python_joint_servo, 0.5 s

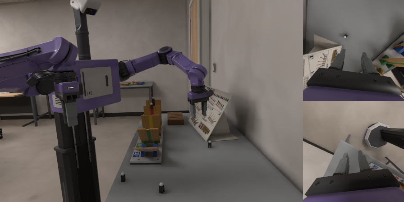R joints 155 87 41 128 59 126 106, 371 -340 300, 0 0 -100, -94 33 0, 30. L joints 115 39 52 88 79 92 -29, 556 266 192, -3 14 -99, -66 -75 -9, 49. Torso joints 818. Base. Camera 940 -719 472, -55 81 -19, 83 55 -5
right.servo_j([2.711, 1.512, 0.723, 2.236, 1.024, 2.194, 1.855])
right.gripper.move(0.030)
left.servo_j([2.015, 0.684, 0.902, 1.529, 1.374, 1.603, -0.498])
left.gripper.move(0.049)
torso.move(0.818)
base.move(0.000, 0.000, 0.000)

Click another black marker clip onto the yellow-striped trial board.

right.servo_j([2.711, 1.514, 0.722, 2.235, 1.021, 2.197, 1.852])
left.servo_j([1.734, 0.707, 0.932, 1.245, 1.506, 1.320, -1.494])
